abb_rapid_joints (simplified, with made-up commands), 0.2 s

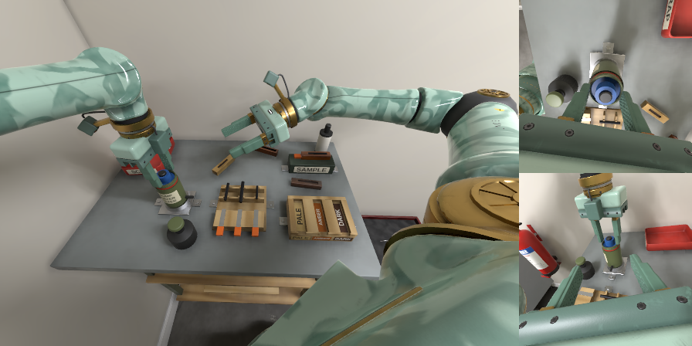R joints 79 79 -74 116 -43 44 -83, 479 -207 181, 29 91 -31, 95 -30 -1, 73. L joints 116 -4 -108 63 143 -97 135, 540 -48 123, -1 1 -100, 68 -73 -1, 46. Torso joints 265. Base. Head -37 47. Camera 161 -48 449, 55 -41 -73, -60 -80 0
T_ROB_R: MoveAbsJ [78.7,78.8,-74.3,115.7,-43.3,44.4,-82.8], v10, fine, tool0;
T_ROB_R: g_MoveTo 73.0;
T_ROB_L: MoveAbsJ [116.4,-3.8,-108.4,63.5,142.9,-97.1,135.1], v10, fine, tool0;
T_ROB_L: g_MoveTo 46.2;
Set_torso [265.0];
Set_base [0.0,0.0,0.0];
Set_head [-36.9,46.9];

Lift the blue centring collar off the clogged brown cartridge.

T_ROB_L: MoveAbsJ [116.5,-3.8,-108.4,63.6,143.0,-97.1,135.2], v10, fine, tool0;
T_ROB_L: g_MoveTo 6.2;
Set_base [-0.1,0.0,0.0];
